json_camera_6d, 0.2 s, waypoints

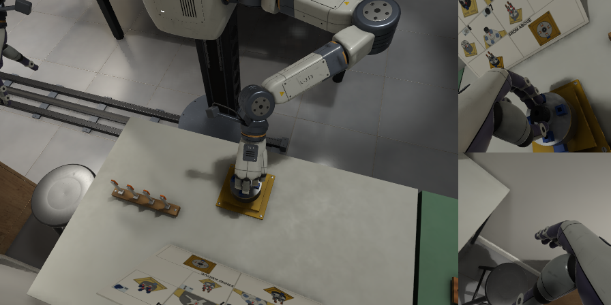R -526 -174 759, 7 48 87, -32 84 -44, 96, tips 15 -12 123, 21 106 124, 4 106 125, -13 107 122, -28 104 102. L 43 69 810, 6 48 87, 15 -87 47, 27, tips 15 -26 125, 24 -68 126, 6 -68 126, -10 -40 66, -21 -39 60. Camera 834, -7 -48 -87
{"right": {"position": [-0.526, -0.174, 0.759], "rotation": [0.944, 0.252, -0.211, -0.322, 0.838, -0.440], "gripper": 0.096, "thumb": [0.015, -0.012, 0.123], "index": [0.021, 0.106, 0.124], "middle": [0.004, 0.106, 0.125], "ring": [-0.013, 0.107, 0.122], "little": [-0.028, 0.104, 0.102]}, "left": {"position": [0.043, 0.069, 0.810], "rotation": [-0.987, -0.102, 0.126, 0.150, -0.869, 0.472], "gripper": 0.027, "thumb": [0.015, -0.026, 0.125], "index": [0.024, -0.068, 0.126], "middle": [0.006, -0.068, 0.126], "ring": [-0.010, -0.040, 0.066], "little": [-0.021, -0.039, 0.060]}}

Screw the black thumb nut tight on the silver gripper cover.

{"right": {"position": [-0.527, -0.174, 0.759], "rotation": [0.944, 0.252, -0.212, -0.322, 0.838, -0.440], "gripper": 0.096, "thumb": [0.015, -0.012, 0.123], "index": [0.021, 0.106, 0.124], "middle": [0.004, 0.106, 0.125], "ring": [-0.013, 0.107, 0.122], "little": [-0.028, 0.104, 0.102]}, "left": {"position": [0.042, 0.071, 0.811], "rotation": [-0.950, 0.300, -0.090, -0.305, -0.822, 0.480], "gripper": 0.027, "thumb": [0.015, -0.025, 0.125], "index": [0.024, -0.068, 0.126], "middle": [0.006, -0.068, 0.126], "ring": [-0.010, -0.040, 0.066], "little": [-0.022, -0.039, 0.060]}}
